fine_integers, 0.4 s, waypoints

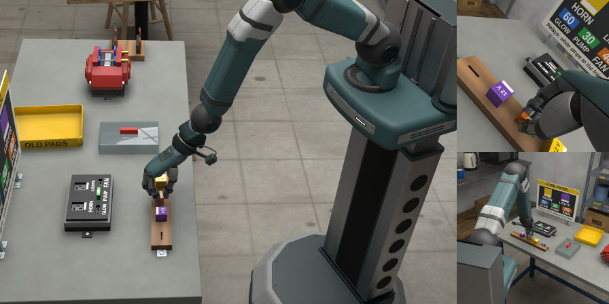R 635 -29 44, 3 7 -100, 98 -18 2, 6, tips 15 36 125, 22 58 126, 4 57 126. Base. Camera 1096 1080 1206, -39 -66 -64, -89 45 7
63470,-2912,4437,-23825,-19908,-1035,636,1527,3592,12509,2153,5777,12632,385,5679,12564,0,0,0

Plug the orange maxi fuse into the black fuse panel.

63451,-2912,4408,-23826,-19905,-1027,0,1721,5433,11815,1984,4497,12117,479,5144,12283,15,0,0
